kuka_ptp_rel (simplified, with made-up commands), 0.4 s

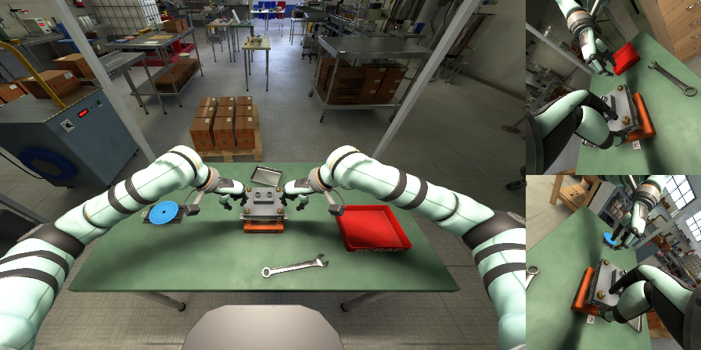R joints 52 53 -45 122 94 -79 26, 403 -85 169, -1 0 -100, 38 92 -1, 15, tips 13 20 105, 13 59 105, 5 37 62. L joints 47 46 -38 122 94 -89 27, 403 78 170, 0 0 -100, -38 92 0, 13, tips 12 -21 104, 13 -57 105, 5 -37 62. Torso joints 290. Base. Head 0 42. Camera 117 0 599, 69 0 -73, 0 -100 0

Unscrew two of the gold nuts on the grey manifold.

R: PTP_REL {A1 0.76, A2 -1.60, A3 -0.23, A4 -3.29, A5 5.91, A6 -0.33, A7 -11.11}
R: GRIP(0.3)
R: SET_thumb({thumb_x 1.3, thumb_y 14.1, thumb_z -3.1})
R: SET_index({index_x 1.3, index_y -12.6, index_z -3.2})
R: SET_middle({middle_x 0.3, middle_y 0.1, middle_z -2.0})
L: PTP_REL {A1 1.14, A2 -1.21, A3 -0.33, A4 -3.32, A5 5.66, A6 -0.17, A7 -9.66}
L: GRIP(13.4)
